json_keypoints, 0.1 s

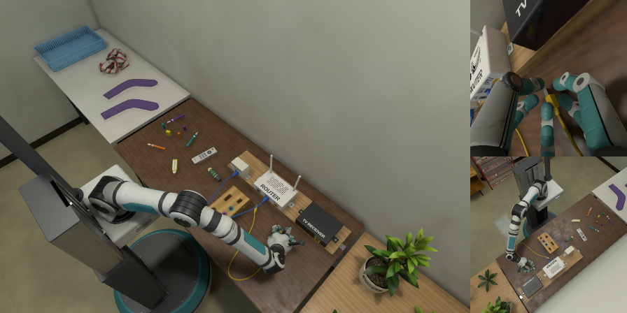R 527 -490 792, 70 32 -64, -70 12 -71, 28, tips 0 -24 147, 23 -7 146, 14 18 147, -14 15 145, -22 -7 147. Base. Camera 66 -733 2049, 39 46 -80, 72 -70 -5
{"arm": {"points": [442.4, -528.6, 868.7, 543.3, -493.4, 809.1, 509.8, -487.5, 775.2], "thumb": [0.0, -23.6, 146.8], "index": [22.6, -7.2, 146.4], "middle": [13.6, 17.7, 146.7], "ring": [-13.7, 14.8, 145.2], "little": [-22.2, -7.0, 146.9]}, "base": [0.0, 0.0, 0.000]}

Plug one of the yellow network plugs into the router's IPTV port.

{"arm": {"points": [441.6, -521.6, 866.6, 543.7, -486.5, 808.2, 507.8, -480.2, 771.9], "index": [22.9, -7.6, 146.4], "middle": [13.6, 19.2, 147.1], "ring": [-13.5, 20.0, 146.8], "little": [-22.4, -6.9, 146.8]}, "base": [0.0, 0.2, 0.000]}
